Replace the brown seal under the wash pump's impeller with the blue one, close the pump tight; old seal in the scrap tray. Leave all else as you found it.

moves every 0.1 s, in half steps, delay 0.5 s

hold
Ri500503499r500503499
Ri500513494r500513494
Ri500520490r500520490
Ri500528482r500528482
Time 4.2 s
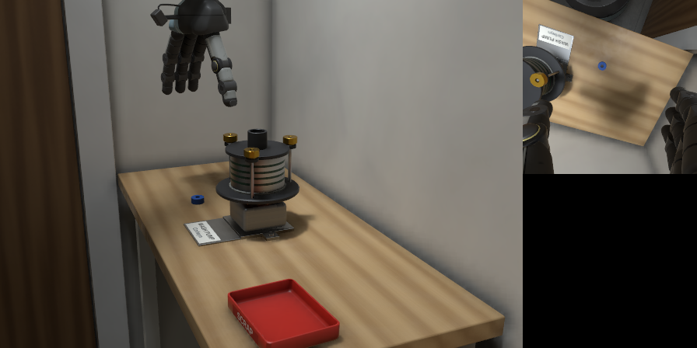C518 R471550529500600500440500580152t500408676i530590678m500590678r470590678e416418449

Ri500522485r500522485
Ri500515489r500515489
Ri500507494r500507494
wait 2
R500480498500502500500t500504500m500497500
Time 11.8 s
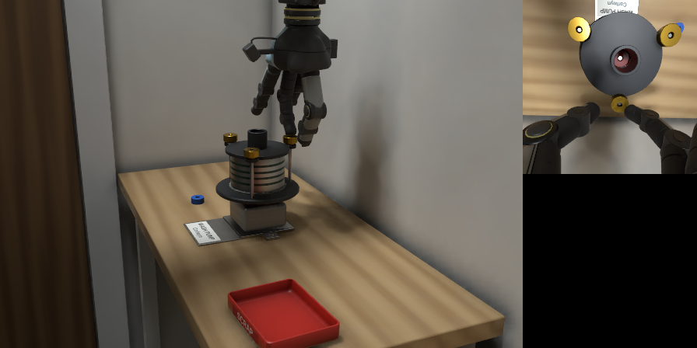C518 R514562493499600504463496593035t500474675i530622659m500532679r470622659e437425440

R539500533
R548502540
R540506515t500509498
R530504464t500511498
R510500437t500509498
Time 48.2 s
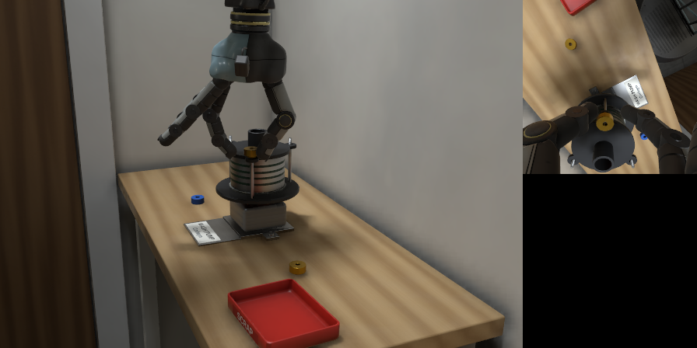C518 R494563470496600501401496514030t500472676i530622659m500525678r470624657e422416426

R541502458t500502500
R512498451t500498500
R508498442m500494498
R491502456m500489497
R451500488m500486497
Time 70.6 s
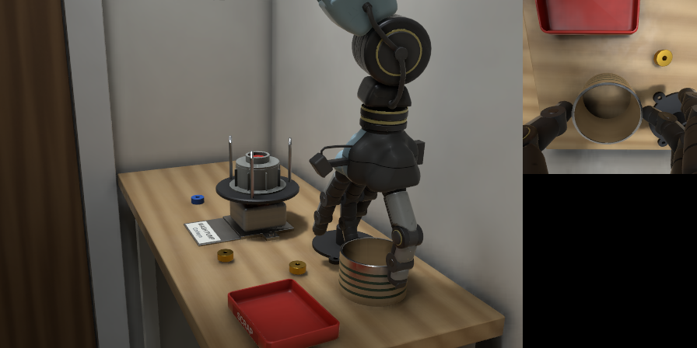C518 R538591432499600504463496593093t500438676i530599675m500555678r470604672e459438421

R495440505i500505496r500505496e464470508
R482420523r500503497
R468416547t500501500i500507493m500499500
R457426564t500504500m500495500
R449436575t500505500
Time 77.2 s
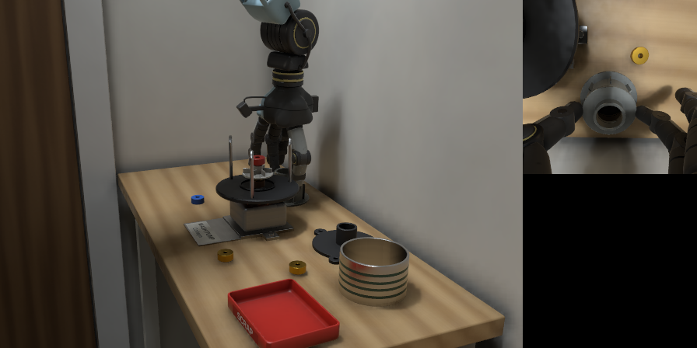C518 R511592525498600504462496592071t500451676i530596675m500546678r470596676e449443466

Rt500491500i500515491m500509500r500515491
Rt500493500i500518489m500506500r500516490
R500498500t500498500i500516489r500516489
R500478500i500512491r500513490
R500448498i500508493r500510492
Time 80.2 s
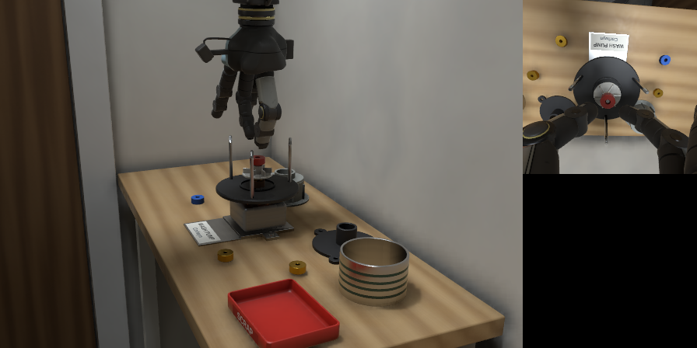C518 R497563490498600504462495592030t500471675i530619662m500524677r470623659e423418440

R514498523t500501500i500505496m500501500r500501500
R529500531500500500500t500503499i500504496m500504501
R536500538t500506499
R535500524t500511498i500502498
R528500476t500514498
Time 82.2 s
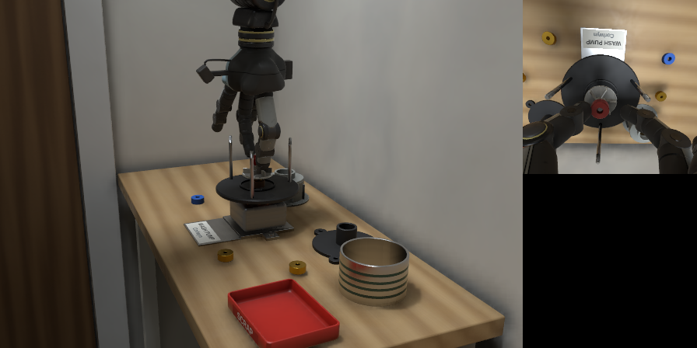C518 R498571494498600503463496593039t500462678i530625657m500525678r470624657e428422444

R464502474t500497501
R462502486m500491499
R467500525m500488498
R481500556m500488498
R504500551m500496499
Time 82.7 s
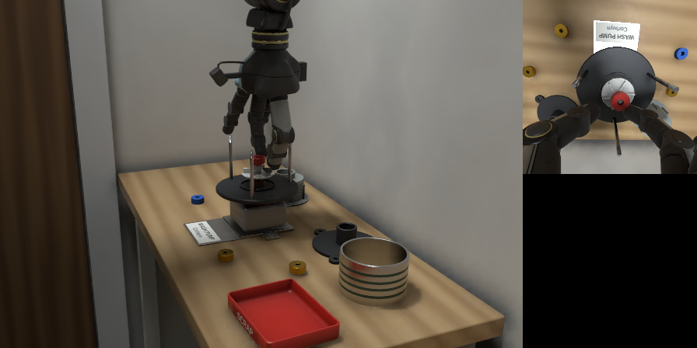C518 R502571488499600504462495593034t500475675i530625657m500532679r470624657e431422441

R525500535t500501500m500501500
R535502536t500507499
R535502524t500511498
R528500476t500513497
R518498440t500511497
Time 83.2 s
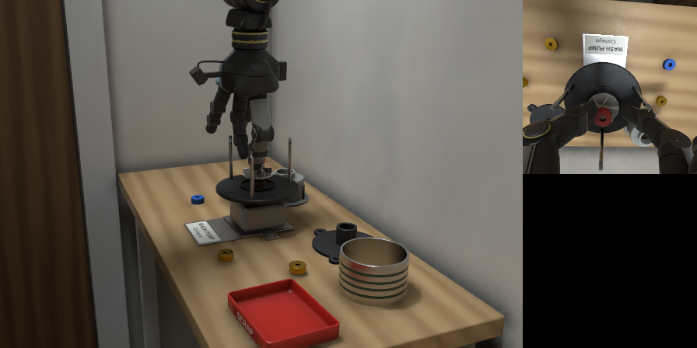C518 R494571491499600504462496593031t500470676i530625657m500525678r470624657e427421442

R497498443t500503499
R475500465t500499500
R464502474t500497501
R464500486m500491498
R467500525m500488498
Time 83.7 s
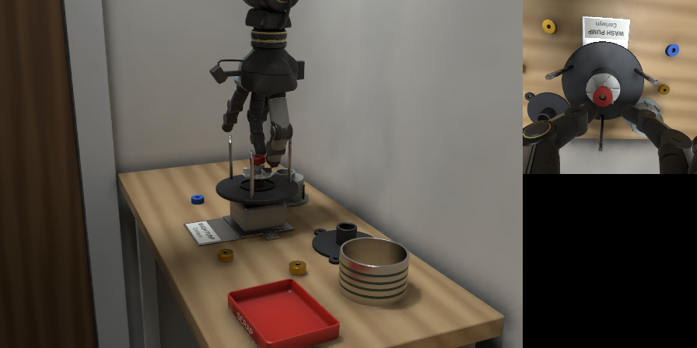C518 R502571492498600503462496593030t500472676i530625657m500526678r470624657e432424444

R479502555m500488497
R504500551m500495499e507510532
R527498535m500501500
R536502538
R530502537t500511498
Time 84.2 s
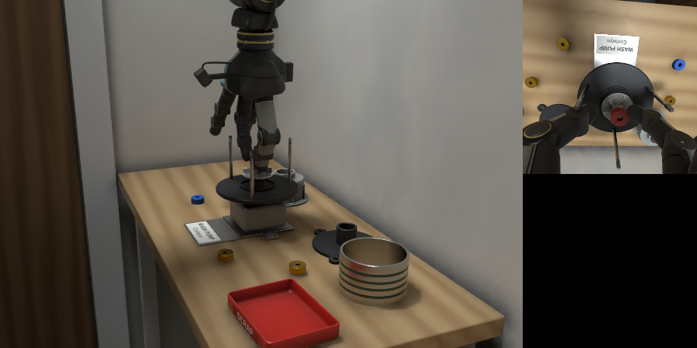C518 R497571486499600504462495593038t500472675i530625657m500534679r470624657e427420439

R511500522t500513498
Rt500512498
R498500500t500510498
hold
Rt500506498
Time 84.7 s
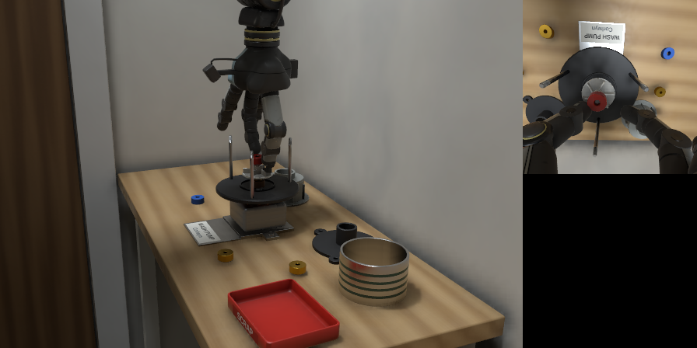C518 R500571497498600504463496593039t500463677i530625657m500525678r470624657e430423445

hold
Rt500503498
R502500486t500502499
R514498454t500501499
R515498432t500498500
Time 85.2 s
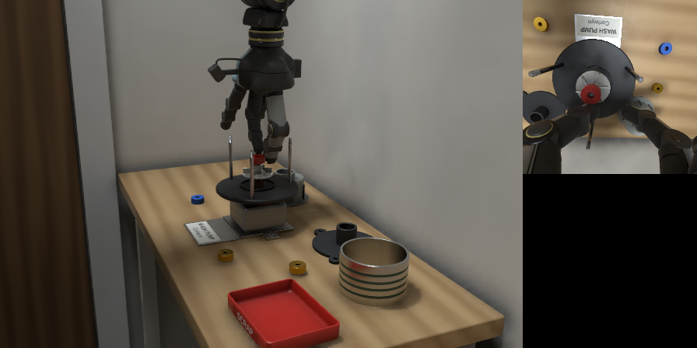C518 R501571498498600504462496592028t500474676i530625657m500526678r470624657e431424447

R495498442t500496501
R475500465t500495501
R464502474
R464502484t500497501m500491499
R468502523m500487498
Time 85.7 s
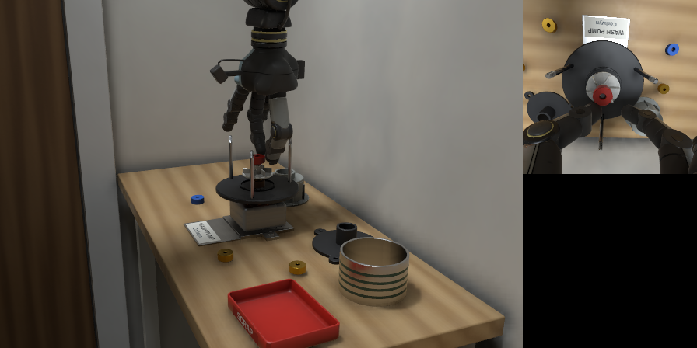C518 R503571492498600504462496592025t500477674i530625657m500526678r470624657e431423445

R479500555m500487498
R503500553m500495499
R525500535m500501500
R535502536t500507499
R533502524t500511498
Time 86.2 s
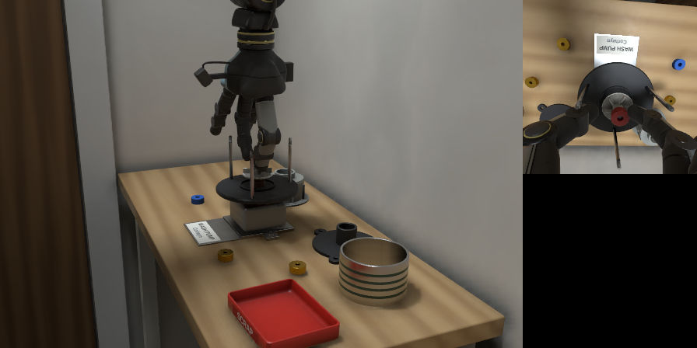C518 R496571486499600504462495593036t500472675i530625657m500532679r470624657e427420440

R528500476t500513498
R520498440t500511498m500501500
R497498443t500504499
R475500465t500499500
R464502474t500497500
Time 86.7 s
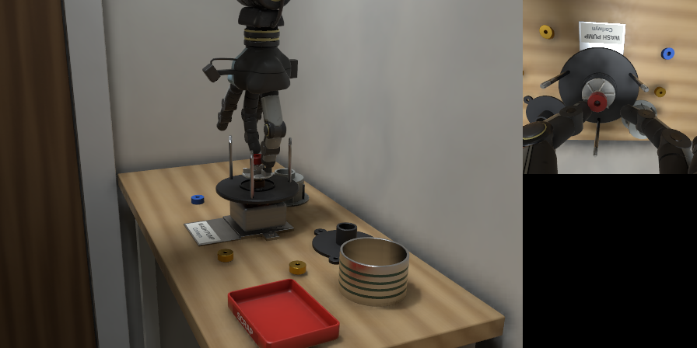C518 R499571495498600503463496593039t500462677i530625657m500525678r470624657e430423445

R464500486m500491499
R467500525m500487498
R479500553m500487497
R504500551m500496499
R527500535m500501500
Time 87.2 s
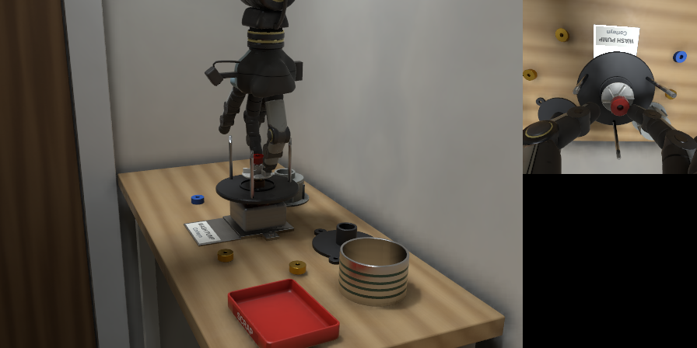C518 R500571487499600504462495593038t500474675i530625657m500535679r470624657e430421441

R537502536t500507499m500503501
R533502524t500510499
R526500476t500512498
R518498440t500511498
R499498443t500504499
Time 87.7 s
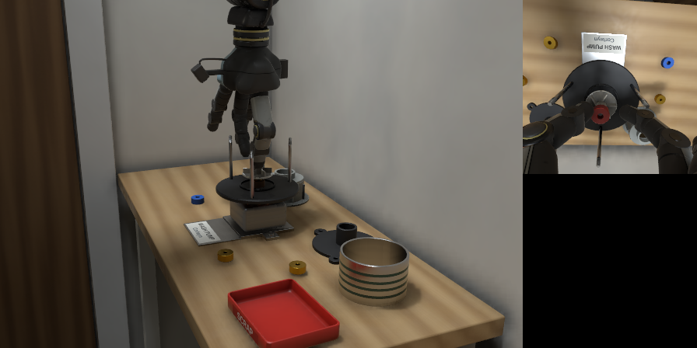C518 R496570493498600503463496593036t500464677i530625657m500523677r470624657e427421443

R477500466t500499500
R464502474
R462502486m500491498
R467500525m500487497
R481500554m500488497
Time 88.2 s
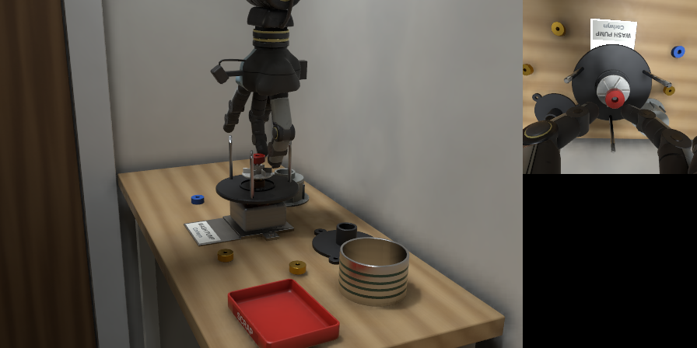C518 R503570489498600504462496593029t500474675i530625657m500527678r470624657e432423442

R504500551m500496499
R525500535m500501500
R535502536m500503501
R535502524t500510499
R528500478t500512498
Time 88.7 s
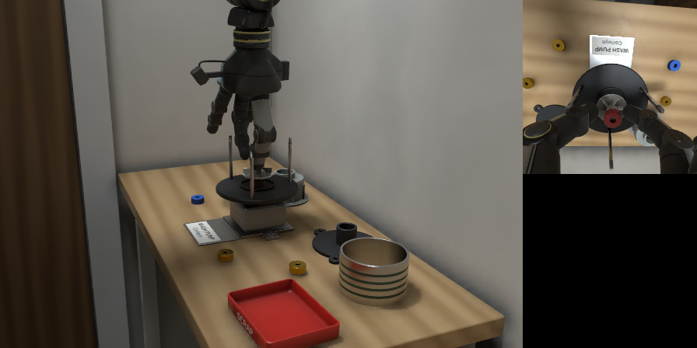C518 R495571490499600504462495593030t500472675i530625657m500526678r470624657e427420440

R518498440t500510498
R497498443t500503499
R478500464t500499500
R464502474
R462502486t500498500m500491498
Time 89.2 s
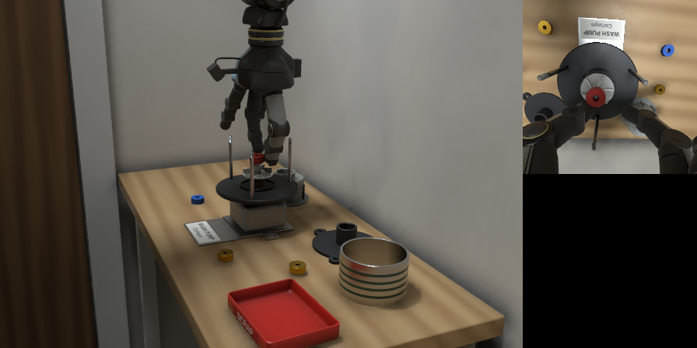C518 R501571496498600503462496593034t500468677i530625657m500526678r470624657e431423445

R467500525m500487497e483496519
R481502556m500488497
R503500553m500496499
R525500535m500501501
R535502536t500506499m500503501
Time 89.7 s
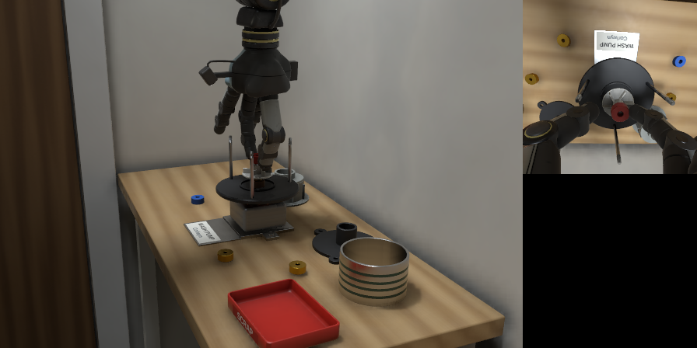C518 R498570485499600504462495593040t500473676i530625657m500536680r470624657e428421439

R526502537t500509499
R511502522t500511498
Rt500510498
Rt500507499
hold
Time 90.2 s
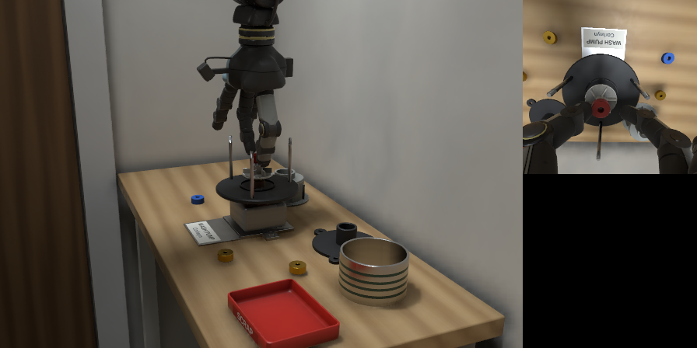C518 R498570494499600504463496593037t500464677i530625657m500525678r470624657e428421444

Rt500501500
R500500498
R501500496t500498500
R509500469t500497500
R521500437t500496501
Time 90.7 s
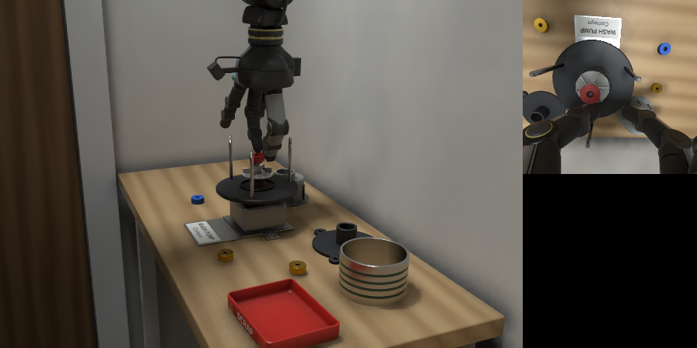C518 R501570499498600504462496592028t500475675i530625657m500526678r470624657e431424446

R509500435t500496501
R485498457
R468500474
R460502475
R463500504m500488498
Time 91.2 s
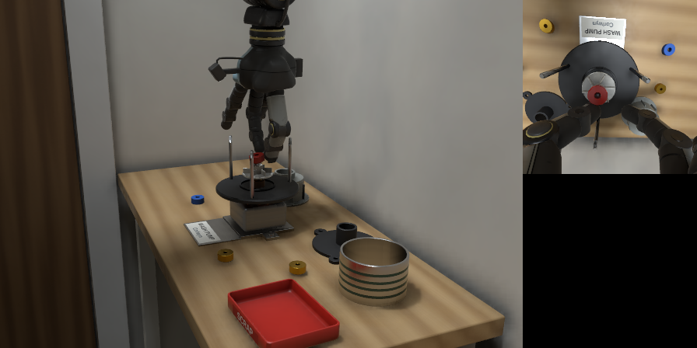C518 R502570494498600504462496592028t500475675i530625657m500526678r470624657e431423445

R468500545m500485497
R490500557m500490498
R515500541m500499500
R535500534m500502501
R538502539m500505501
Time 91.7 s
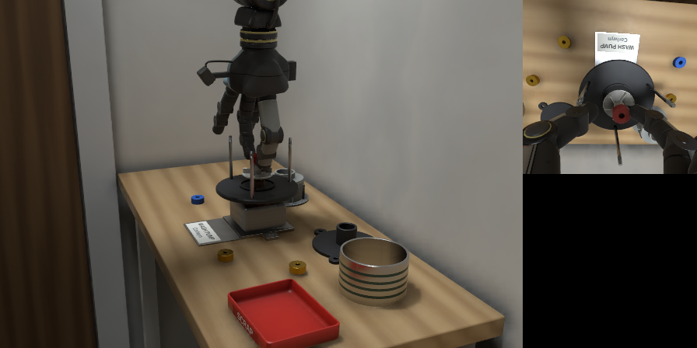C518 R497570485499600504463495593041t500472676i530625657m500536680r470624657e428420440

R528500513t500509498
R518500475t500510497
R501500458
R477502468t500502500m500498500
R472502485t500503501m500495500
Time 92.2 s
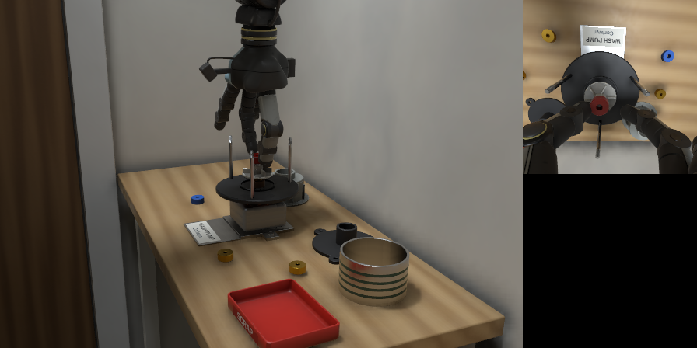C518 R498570494498600504463496593038t500463677i530625657m500525678r470624657e429422444

R485500493t500503501m500495500
R496500497t500504501m500495500
Rt500505500m500495500
Rt500505500m500499500
Rt500504499i500499501m500494498r500499501
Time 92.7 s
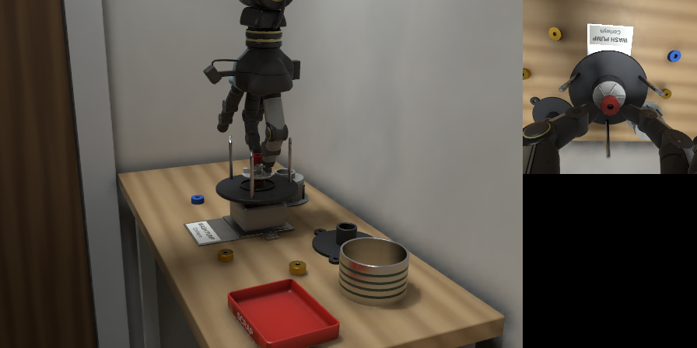C518 R499571491498600504462496592032t500472675i530625657m500527678r470624657e430422442

Rt500509496i500494505m500485494r500494505
R500500500500496500500t500514494i500493506m500477491r500493506
R500498500500490500500i500492506m500478491r500492506
R500496500500488500500t500514495i500492506m500478492r500492506
R500494500500488500500i500492506m500478491r500492506
R500492500500490500500i500492505r500492505
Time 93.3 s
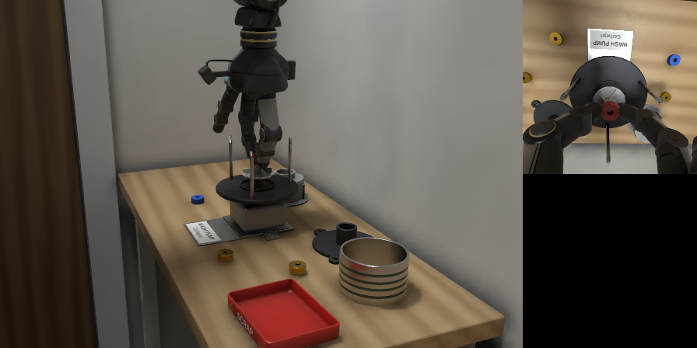C518 R498571490498600504462496593023t500476676i530624657m500523678r470624657e428421442

R500490500i500492505r500492505
R500490500i500492505r500492505
R500488500i500492505r500492505
R500474500i500492505r500492505
R496456499i500492504r500492504
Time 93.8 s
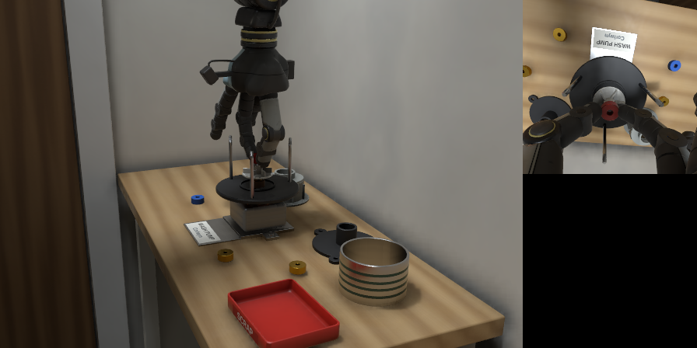C518 R498571490498600504455496589020t500477676i530614666m500521678r470613666e429421441

R474448510500502500500
R445448525500504500500
R423468536498504500500i500497501r500498501
R412494540498504500500
R415524539500504502500
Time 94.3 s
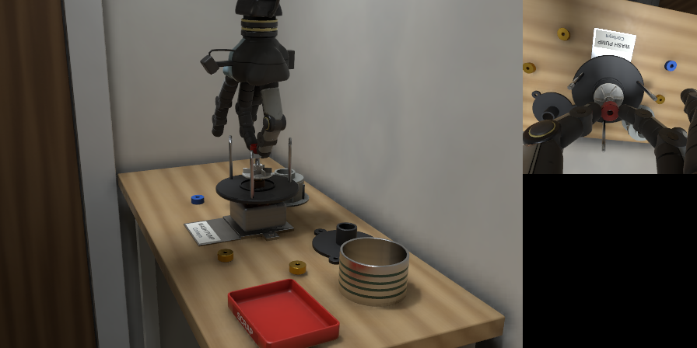C518 R498565490498600504453496588020t500477676i530600674m500521678r470600674e427420440

R421544536500504502500
R432564531500504500500
R443578527502504500500
R456586519502504500500
R469592513502504500500
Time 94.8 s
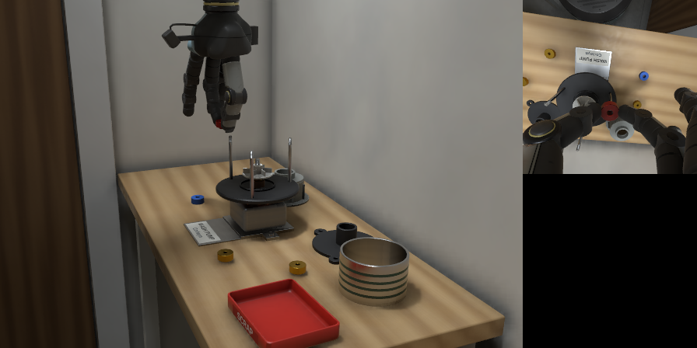C518 R483557497499600503456497590020t500477676i530595676m500521678r470595676e413414438

R478596509500504500500
R487596506500504500500
R491580503
R496560499502502500500t500512496m500482493e530530537
R500534500t500505499m500492498
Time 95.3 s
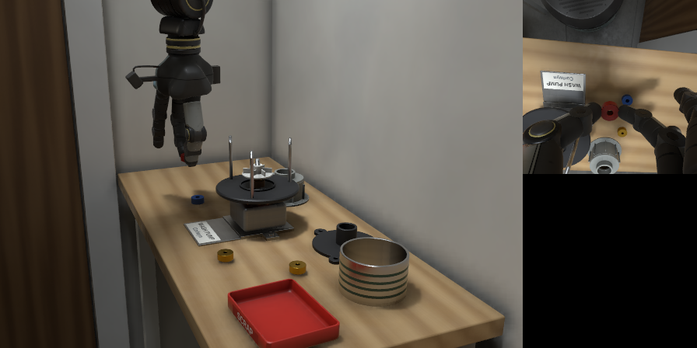C518 R464577505499600503460497592020t500477676i530594676m500521678r470595676e416417447

R500514500t500499500m500500501
Rm500501500
hold
Rt500499500m500500499
Rt500498499m500502499
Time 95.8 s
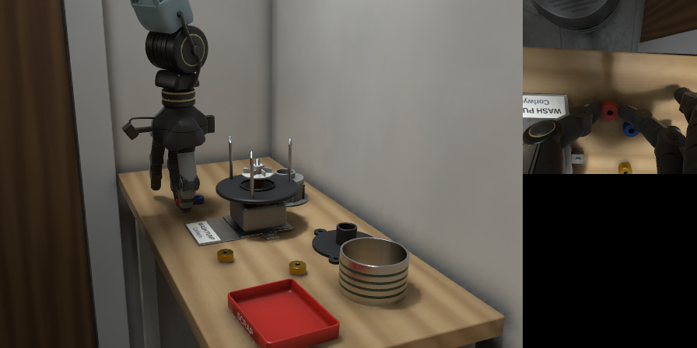C518 R462599506498600503463496593021t500477676i530594676m500521678r470595676e428427460

R500500500t500494499i500507497m500505499r500507497
Rt500494500i500516491m500505500r500517491
Rt500496500i500517491m500503500r500517490
Ri500516490r500515490
R500488500i500514490r500512491
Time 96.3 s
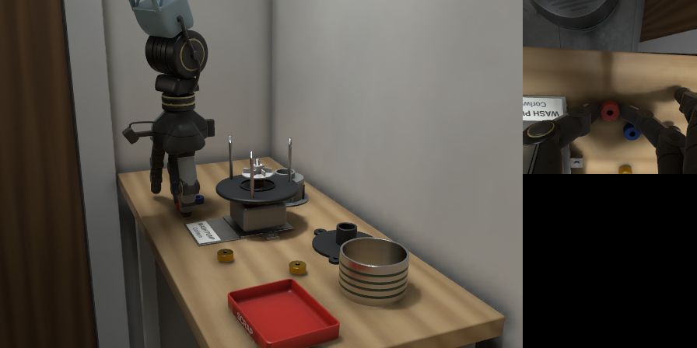C518 R462600506499600504463496593025t500475676i530594676m500523678r470595676e429428461

R500474500i500512491r500512491
R500466500i500509493
R500466500i500505496r500505496
R500478500r500502498
R500490500r500501499
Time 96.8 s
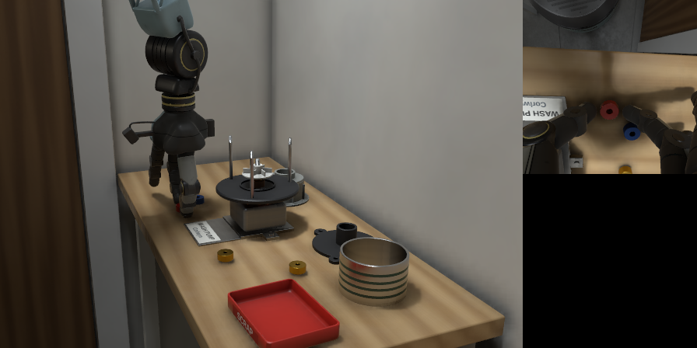C518 R462599506499600504463496593035t500470675i530613666m500528678r470614666e429428461

hold
Rr500503497
hold
Rt500494503m500507503
Rt500476507m500525506
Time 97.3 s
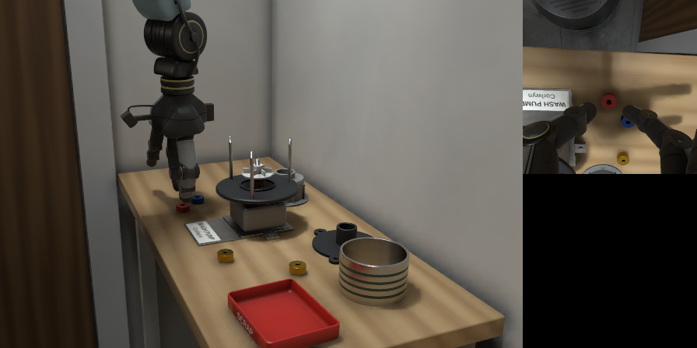C518 R462592506499600504463496593035t500470675i530624657m500528678r470624658e425424457

Rt500457505m500546504
Rt500445498m500553498
Rm500540494
hold
Rt500488496
hold
R500498500t500498499m500499500r500502498
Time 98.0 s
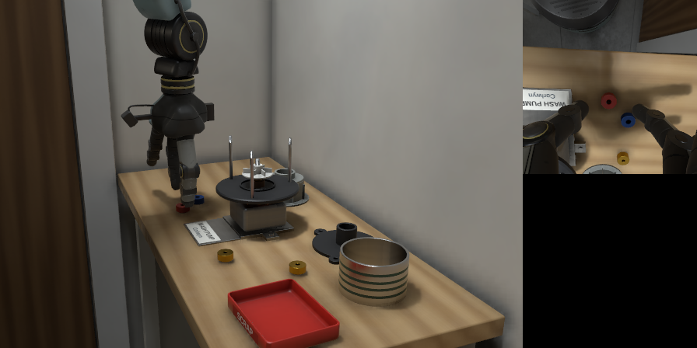C518 R462592506499600504463496593077t500451682i530624657m500551684r470623659e425424457

R502478498t500503499m500495500
R507448497500502500500t500507500m500492500
R517424493t500509500m500491500
R529416487500504500500t500510499m500490499
R542416481t500509499m500490499
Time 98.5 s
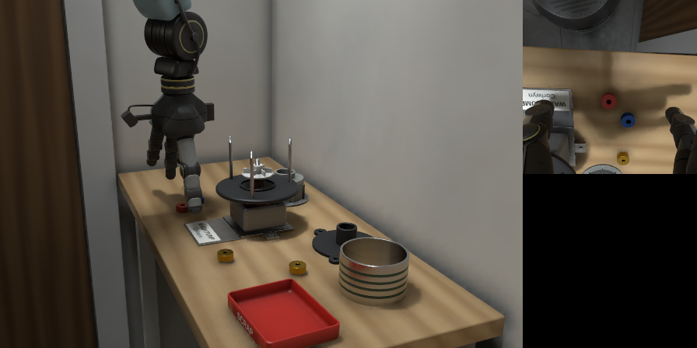C518 R462592506499600504463496593152t500409677i530624657m500590678r470623659e425424457

R553418476500504502500t500508499m500489500
R559426473498504502500t500506500m500490500
R567434473498504500500t500506500m500489500
R574444470500504500500t500507500m500489500
R579456464500504500500t500508500m500488500
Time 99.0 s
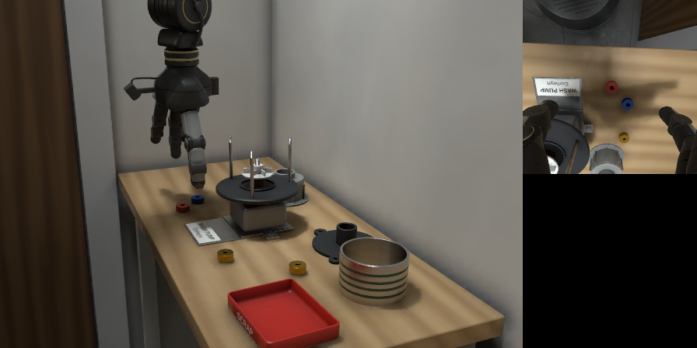C518 R464580505499600504464496593141t500416677i530624657m500581678r470622660e417418448

R579490464498504500500t500508499m500488500
R572526469498504500500t500509499m500488500
R550554480t500509500m500488496
R524562490500502500500t500509500m500489491
R505544497500502498500t500509500m500489486
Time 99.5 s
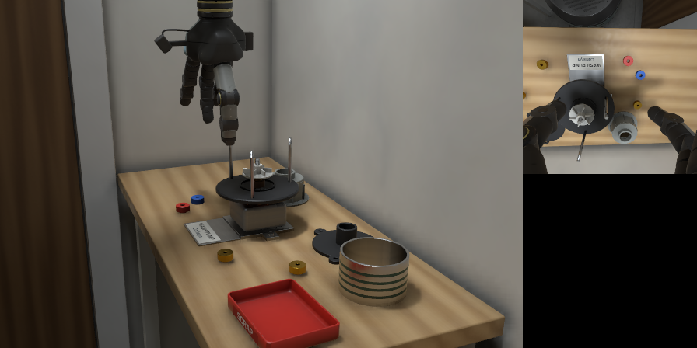C518 R480559499499600504467496594113t500427676i530624657m500564678r470622660e413414439

R500518500t500510500m500490486
Rt500510499m500490491
Rt500510495m500490496
Rt500511490m500490499
Rt500511485m500494499
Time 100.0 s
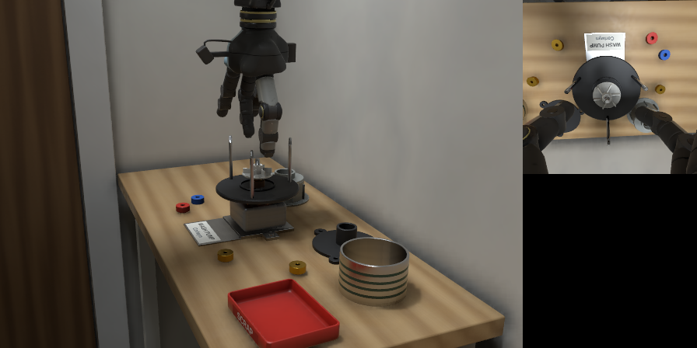C518 R498565491498600503470496595080t500440676i530624657m500543674r470622660e425419441

Rt500511486m500495499
Rt500510491m500496500
Rt500508496
Rt500506499
Rt500505501
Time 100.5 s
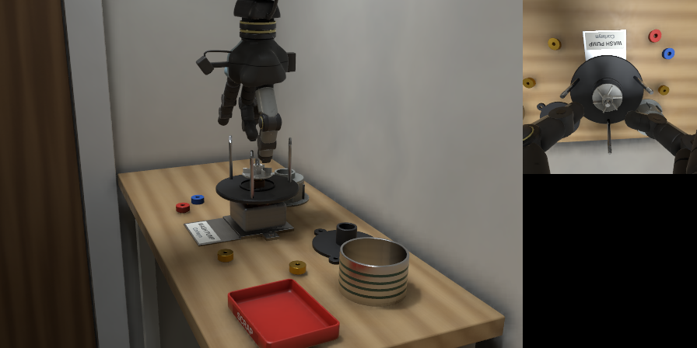C518 R498567491499600504471496596049t500455672i530624657m500528660r470622660e426420441

Rt500506501
hold
Rt500501500
Rt500501499i500499500m500496498r500502498
Rt500500499i500500499m500499500r500503497
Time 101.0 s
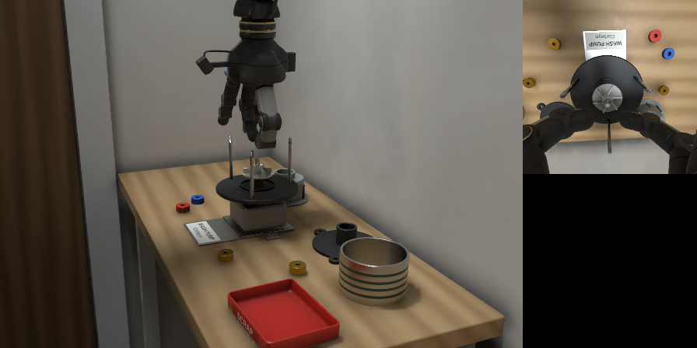C518 R498567491499600504471496596029t500469657i530624657m500522660r470622660e426420441

Ri500501499m500499500
Rt500504499i500498502m500495498r500502498
R500502500t500502501i500501500m500501501r500505496
R498518500m500502501
R498538500
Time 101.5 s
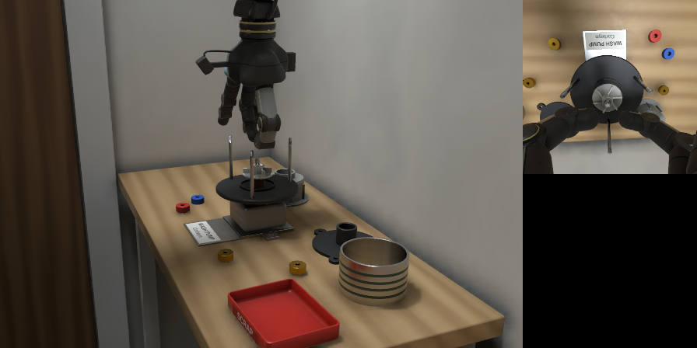C518 R498567491499600504471496596023t500474658i530624658m500521660r470621660e426420441

R500546500r500501499
R500542500m500501500
R498526500
hold
hold
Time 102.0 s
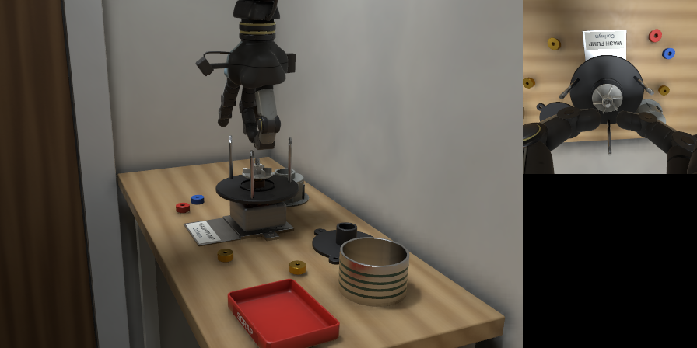C518 R498568491499600504471496596018t500476657i530624658m500518659r470622659e427420442

Rt500502500m500499500
Rt500505500m500495500
Rt500505500
Rt500505500m500495500
Rt500504500m500495500
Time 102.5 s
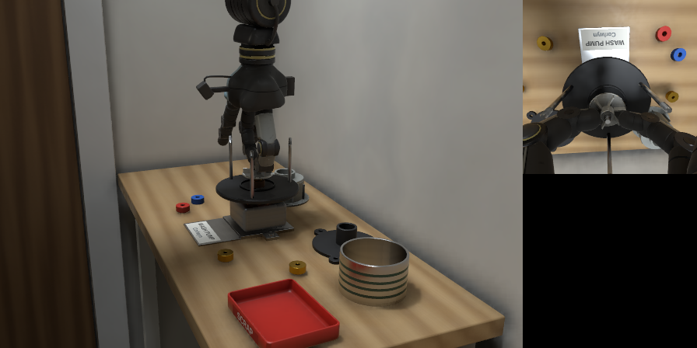C518 R497577491499600504471496596021t500476658i530625657m500521660r470625657e432423444

Rt500498500m500495500
Rt500498499m500495500
Rt500501498m500498498
Rt500505497i500497503m500497497r500496504
Ri500493506m500496497r500493506
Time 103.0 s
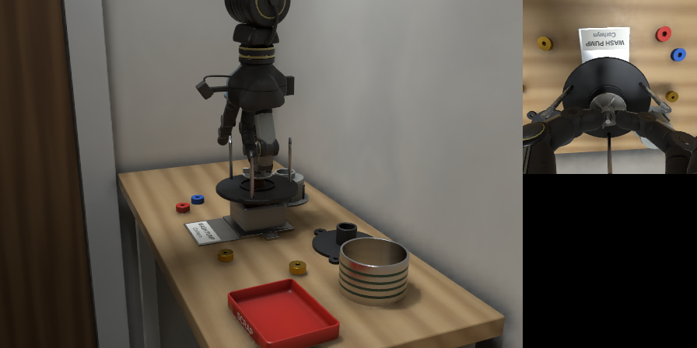C518 R497577491499600504471496596013t500480658i530625657m500516660r470625657e432423444

Rt500505498i500492506r500493506
Ri500492506r500492506
Ri500492506r500492506
Ri500492505r500492506
Ri500492505m500494497r500492505
